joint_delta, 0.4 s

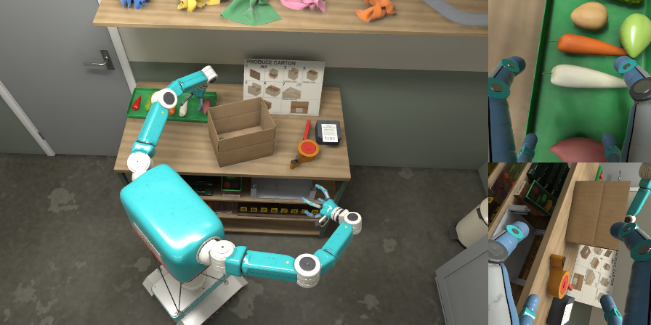R joints 81 77 -84 70 -8 80 128, 519 -319 166, -1 93 -37, 69 28 67, 110, tips 0 -62 123, 62 0 123, 0 62 123, -62 0 124. L joints 106 57 -129 48 -65 99 93, 507 536 106, -40 34 -85, 0 93 37, 118, tips 0 66 124, 66 0 123, 0 -66 124, -66 0 123. Torso joints 362. Base. Camera -206 -681 1642, 36 40 -84, 74 -67 0

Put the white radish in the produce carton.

R500500500499500501500501t500500500i500500500m500500500r500500500 L510557509567494442494491t500495500i496500500m500504500r504500500 B500500500
